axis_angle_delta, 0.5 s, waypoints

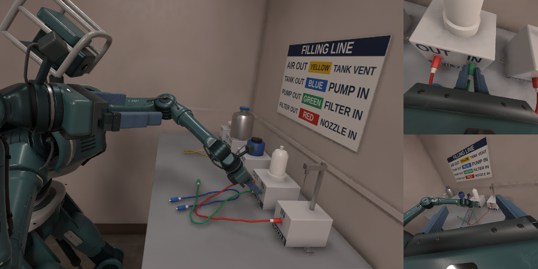R 301 -364 404, 80 60 -7, 59 -80 -8, 110. L 697 -25 62, 73 -1 -69, -1 -100 1, 15. Base. Camera 354 -797 495, 15 95 -29, 99 -13 10

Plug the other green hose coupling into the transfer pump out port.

right position: -0.1 0.0 0.0
left position: -0.3 -0.1 0.1; rotation: 0.31 0.91 0.28 0.1; gripper: 3.4
base: 0.0 0.0 0.0
